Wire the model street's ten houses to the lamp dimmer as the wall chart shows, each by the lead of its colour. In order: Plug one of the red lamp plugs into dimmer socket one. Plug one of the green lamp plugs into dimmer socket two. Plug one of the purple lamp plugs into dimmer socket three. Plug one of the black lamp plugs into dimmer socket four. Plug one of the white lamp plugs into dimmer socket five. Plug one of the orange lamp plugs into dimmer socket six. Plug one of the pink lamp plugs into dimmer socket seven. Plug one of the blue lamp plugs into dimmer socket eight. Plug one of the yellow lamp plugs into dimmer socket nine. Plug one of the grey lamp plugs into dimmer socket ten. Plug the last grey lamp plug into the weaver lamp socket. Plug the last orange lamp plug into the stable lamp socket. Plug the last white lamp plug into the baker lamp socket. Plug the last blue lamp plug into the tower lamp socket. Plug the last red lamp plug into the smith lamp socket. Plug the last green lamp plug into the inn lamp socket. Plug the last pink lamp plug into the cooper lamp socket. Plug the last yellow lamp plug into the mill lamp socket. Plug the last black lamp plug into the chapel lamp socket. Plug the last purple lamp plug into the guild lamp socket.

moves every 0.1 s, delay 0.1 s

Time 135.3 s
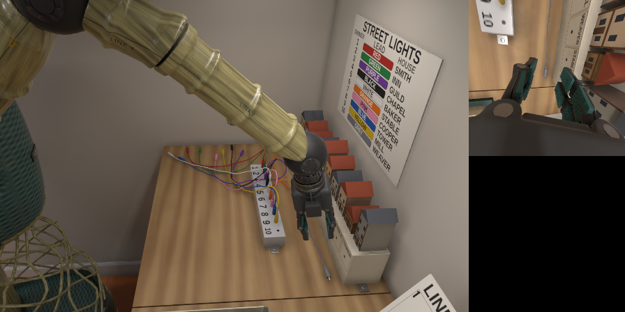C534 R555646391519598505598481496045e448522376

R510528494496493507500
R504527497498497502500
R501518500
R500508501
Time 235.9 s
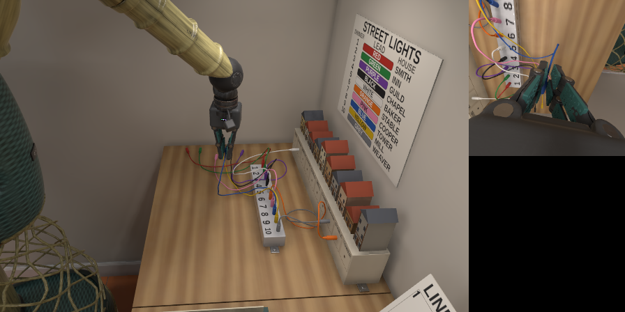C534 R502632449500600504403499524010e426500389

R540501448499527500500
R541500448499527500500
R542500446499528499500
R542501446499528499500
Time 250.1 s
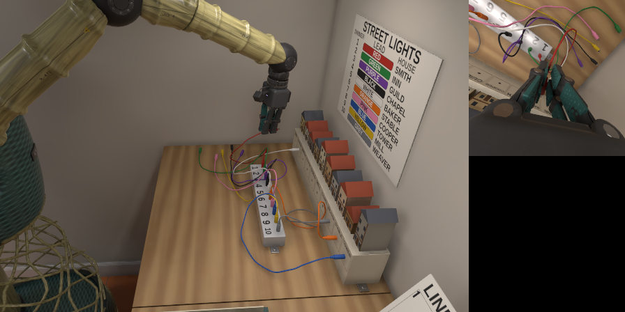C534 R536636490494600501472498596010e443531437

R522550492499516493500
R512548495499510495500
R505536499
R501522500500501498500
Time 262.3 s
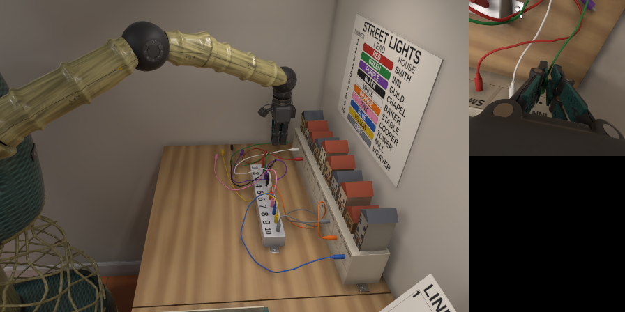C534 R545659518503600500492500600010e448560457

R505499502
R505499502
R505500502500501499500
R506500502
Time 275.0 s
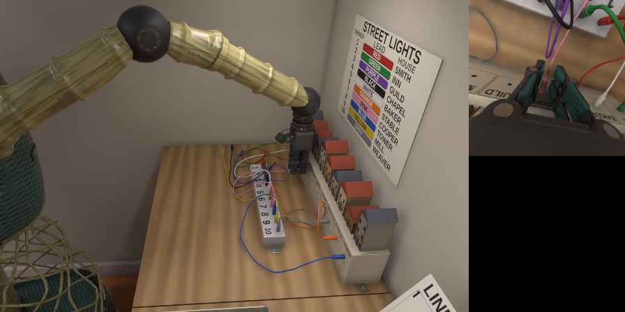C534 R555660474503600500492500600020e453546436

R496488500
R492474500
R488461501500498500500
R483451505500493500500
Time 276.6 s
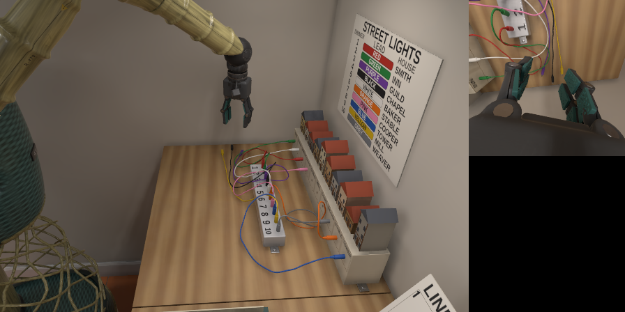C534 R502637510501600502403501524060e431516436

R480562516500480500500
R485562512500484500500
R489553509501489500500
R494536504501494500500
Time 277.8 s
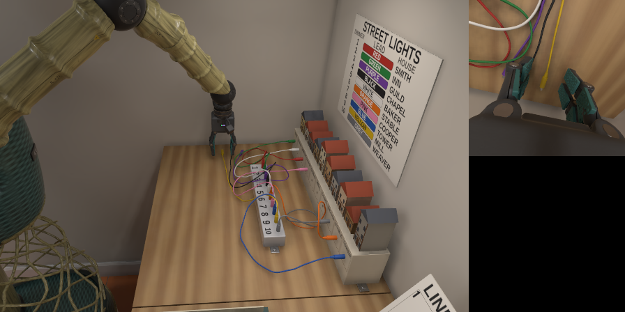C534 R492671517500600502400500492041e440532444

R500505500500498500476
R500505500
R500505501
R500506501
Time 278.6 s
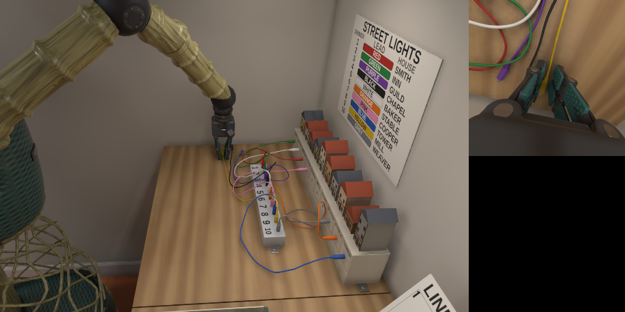C534 R493676518500600502401500490017e441535445

R500500500
hold
R500500500
hold
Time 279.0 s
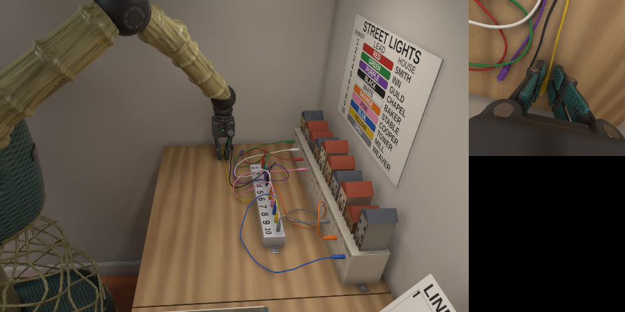C534 R493676518500600502401500490018e441535446

hold
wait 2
R500500500500500500483
hold
hold
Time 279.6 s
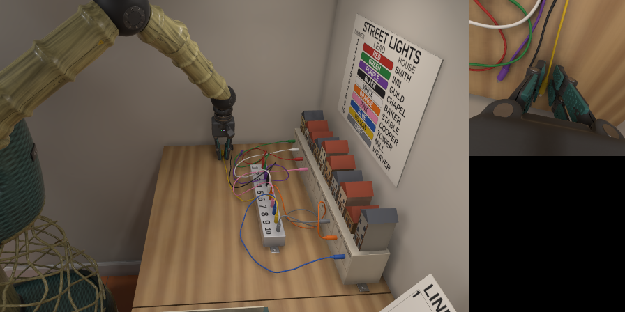C534 R493676518500600502401500490011e441535445

R499499500
hold
hold
R500500500
hold
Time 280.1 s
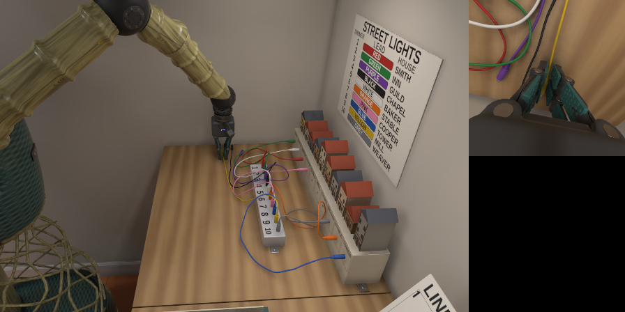C534 R493676518500600502401500490010e441535445

hold
R500493500
R500484499
R502469497500502500500
R504455494500505500500
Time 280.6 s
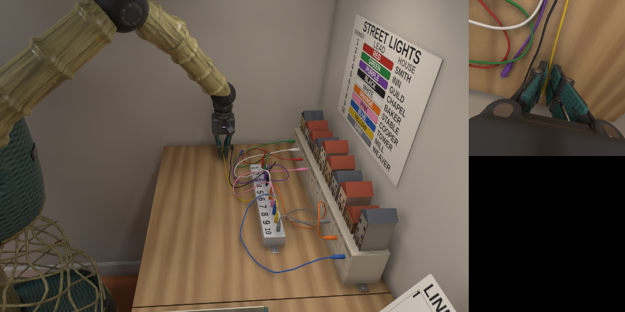C534 R493669517500600503400500491010e439530443

R507444489500509500500
R511439484500513500500
R514440480500515501500
R518446476499517501500
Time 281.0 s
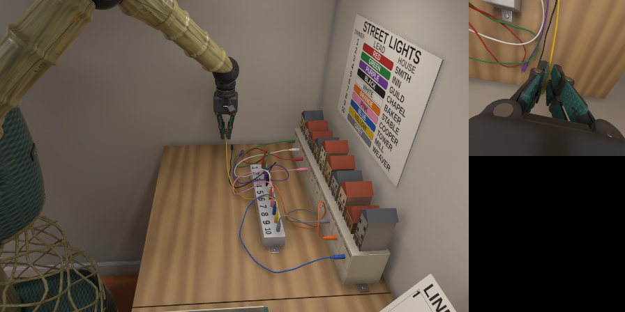C534 R497644511501600503400500509010e432516434

R525462467499522501500
R532479458500526500500
R538492450500528500500
R542498446500530500500
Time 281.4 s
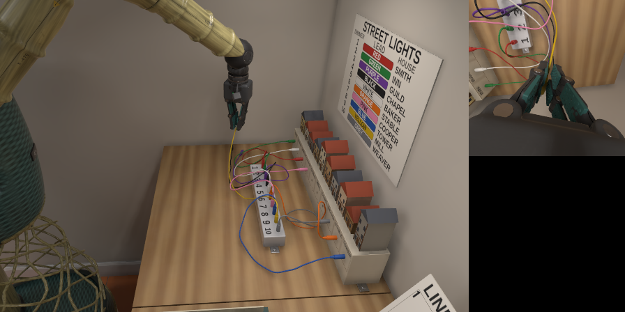C534 R510632493501600503410500544010e430511426

R542500445499531500500
R542500444499531500500
R542500444499531500500
R542501445499531500500
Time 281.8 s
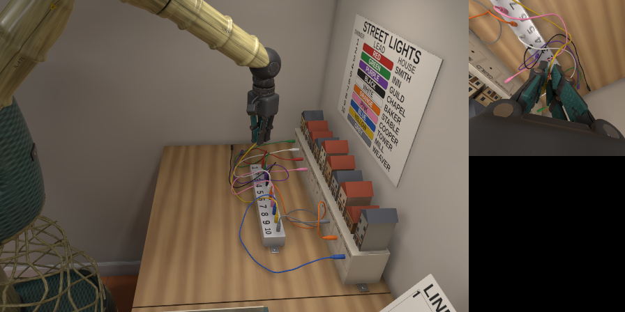C534 R528632468502600502440500580010e435513420

R540505447500530499500
R537511451500528499500
R530526460499524500500
R522541471499519500500
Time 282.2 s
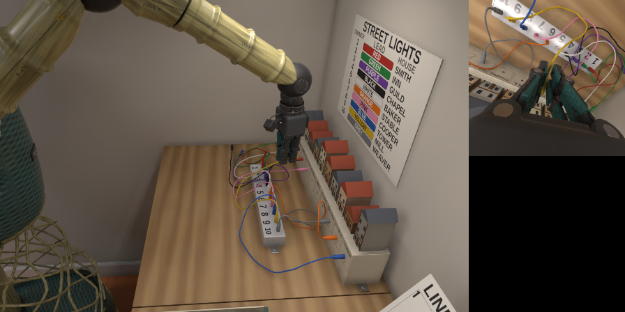C534 R544637447502600501478499598010e443520416

R514550482499513499500
R508547490499508499500
R503535497500504499500
R500521500
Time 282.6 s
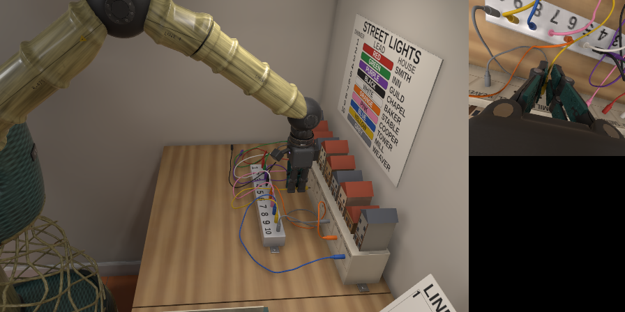C534 R548657441503600500492500600010e450530418

R498509501
hold
hold
R500500500
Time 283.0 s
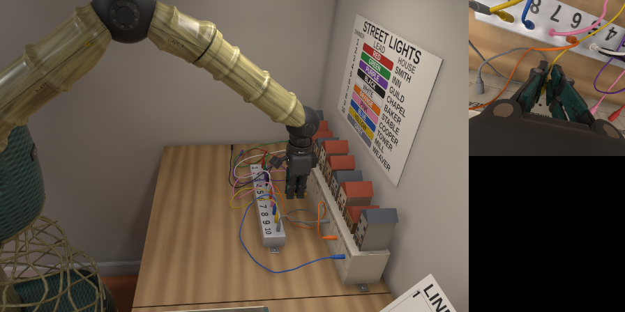C534 R548659442503600500492500600010e451531418

hold
R502500501
R504500502
R505500502
R506499502
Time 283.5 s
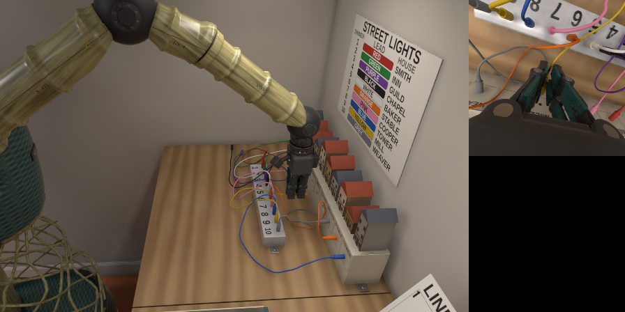C534 R549659442503600500492500600010e452533418

R505499502
R505500503
R505501503
R505501502
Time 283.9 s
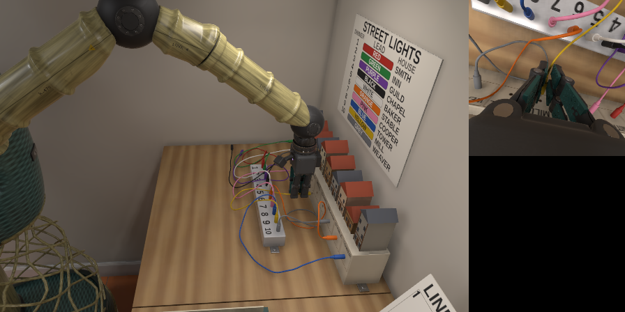C534 R552659443503600500492500600010e453535419

R505500502
R505499502
R505499501
R505500500
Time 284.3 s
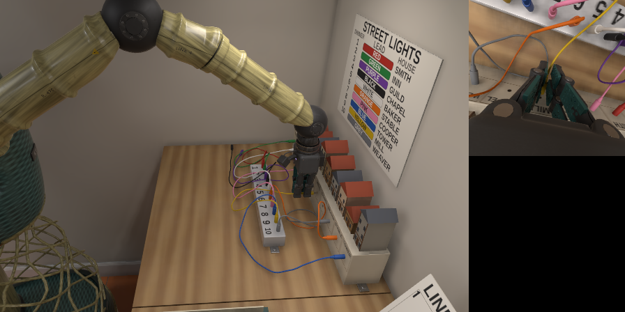C534 R554659444503600500492500600010e454536419

R506500500
R507500501
R508500501
R509500501
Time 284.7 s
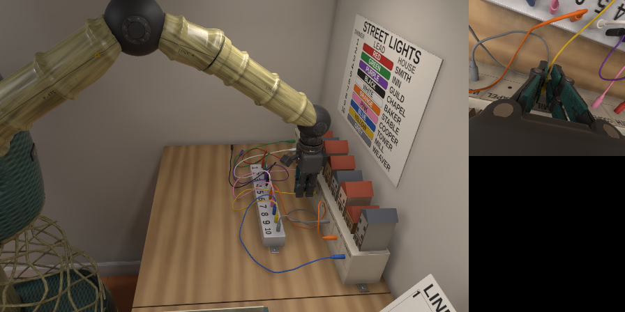C534 R556659444502600500492500600010e455538419

R510501501
hold
R507500500
hold
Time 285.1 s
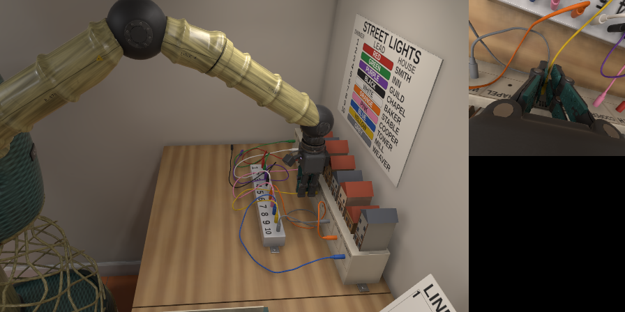C534 R557659444501600500492500600010e456540419

hold
R503500500
R500500500500500498510
hold
hold
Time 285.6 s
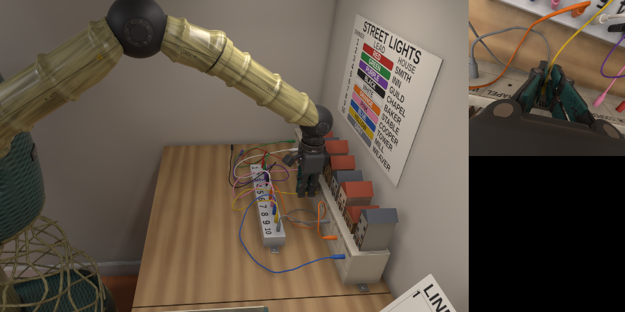C534 R557659444503600500492500600020e455539419

hold
R499498500
R498495500
R497489500
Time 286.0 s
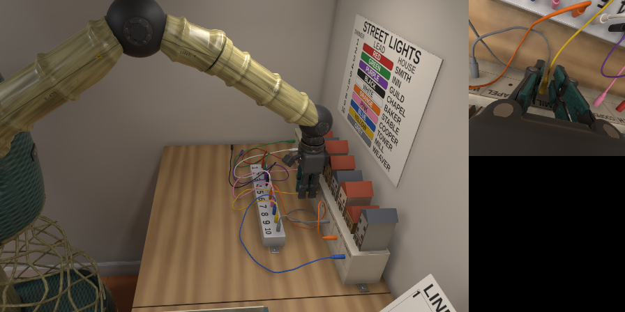C534 R557658444503600500492500600020e455538419

R493477500
R489465501
R486454505500496500500
R483451512500492500540
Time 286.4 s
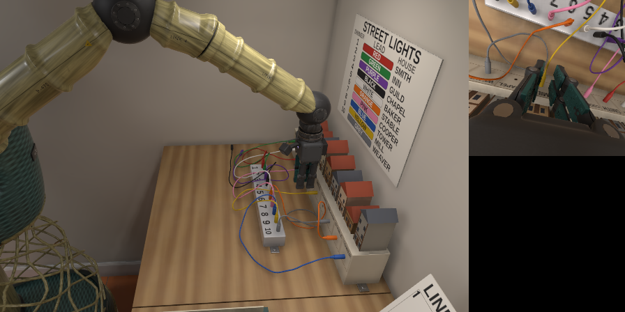C534 R552645445504600500490500599020e449528418

R480461525500486501500
R475474538499480501500
R471489548499476500500
R467496554500473500500
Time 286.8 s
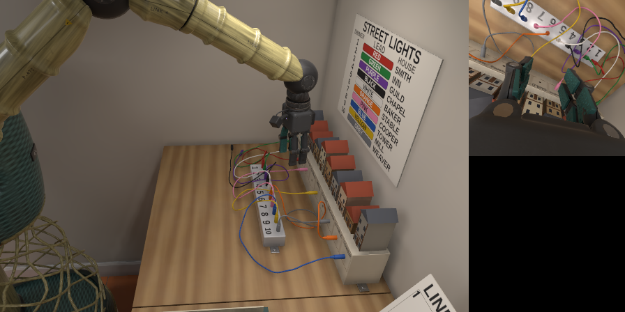C534 R542633460503600500463501593060e440519421

R466499556500472501500
R467499555500473500500
R466501556501472500500
R465500557501472501500
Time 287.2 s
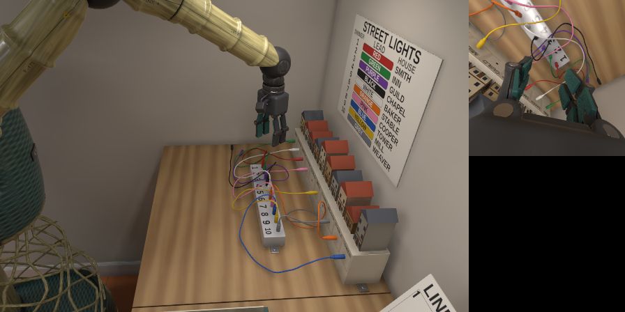C534 R528633484503600501428501570060e436517428

R465499557500472501500
R467500555500473500500
R468502553501474500500
R469507550501475500500
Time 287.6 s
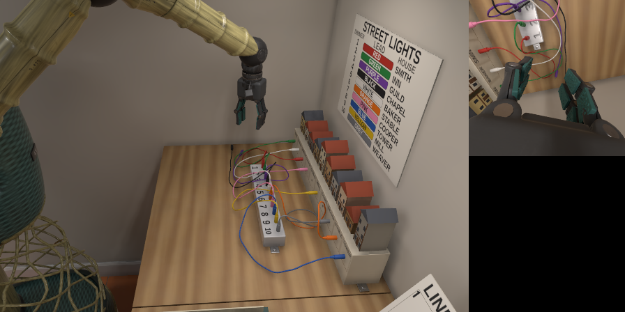C534 R513633508501600502406501535060e433519436

R474521542501477500500
R480537534500480500500
R485552526501484501500
R488560520501486501500
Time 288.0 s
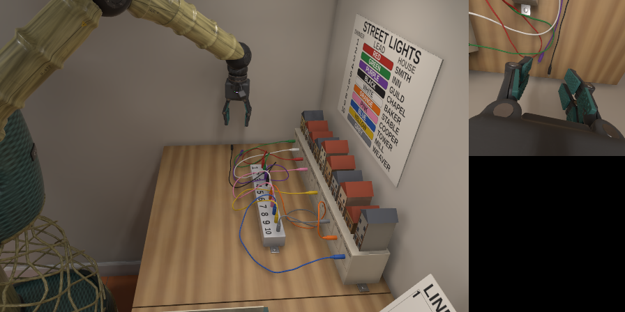C534 R504648524500600502400500505060e436528445

R492557514501489500500
R494548510501493499500
R497534505500496499500
R499520501
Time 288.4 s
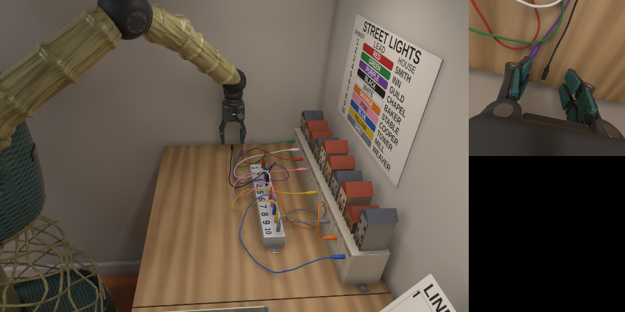C534 R501669529500600502400500492060e441540451

R500508499
hold
R500499500
hold
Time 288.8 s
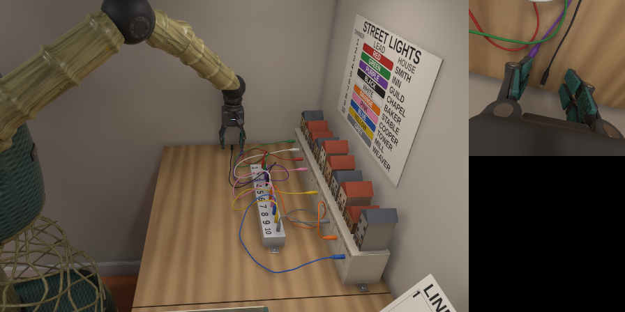C534 R501671529500600502400500492060e442541451

R500500500500501500460
R500501498500502500460
R499503496501503500460
R499503495501504500476
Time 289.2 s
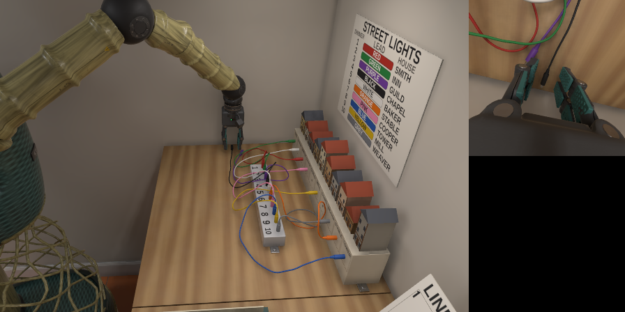C534 R501672528500600503400500495019e442541451

R500503495500503500500
R501504498500502500500
R500505500
R500506500
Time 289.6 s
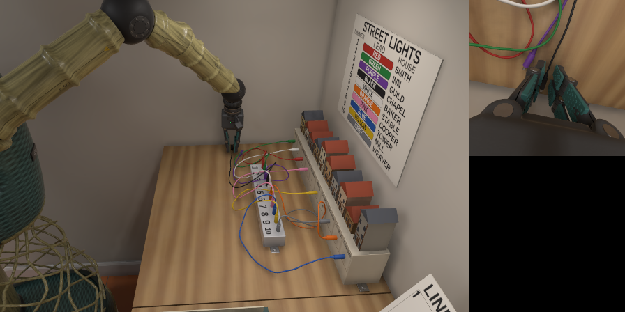C534 R501674527500600503400500498018e442541451

R500506499
R500505500
R500505500
R500506500
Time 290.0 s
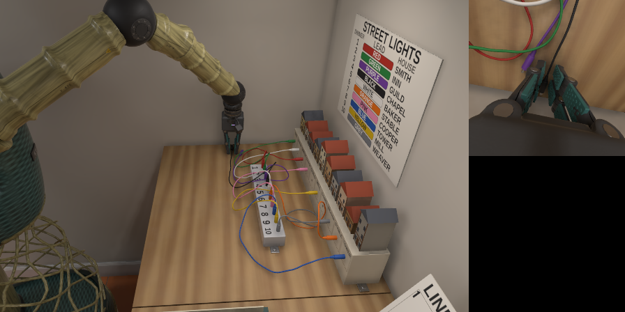C534 R501676527500600503400500498018e443542452

R500506500
R500500500
hold
hold
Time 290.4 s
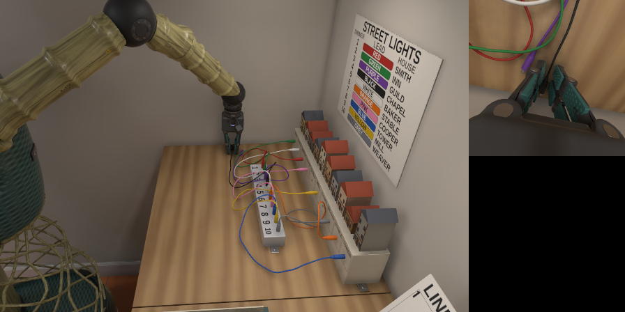C534 R502676527500600503400500498018e442542452

hold
hold
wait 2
R499499500500500500483
hold
